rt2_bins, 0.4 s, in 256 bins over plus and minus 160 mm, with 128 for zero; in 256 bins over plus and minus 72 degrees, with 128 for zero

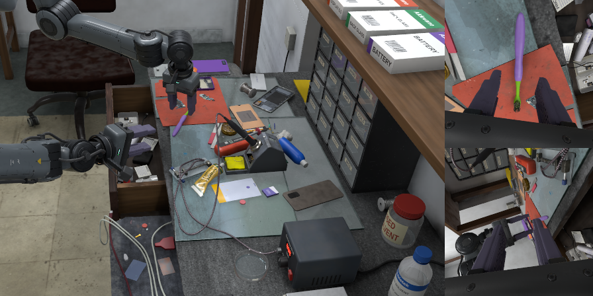R 340 -128 122, 77 58 -26, -25 -10 -96, 40. L 462 104 56, 7 11 -99, -81 58 1, 50. Base. Camera 273 -1177 902, 19 77 -61, 98 -19 7

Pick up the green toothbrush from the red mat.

0 128 147 135 114 102 171 147 129 126 132 129 126 142 119 128 128 128
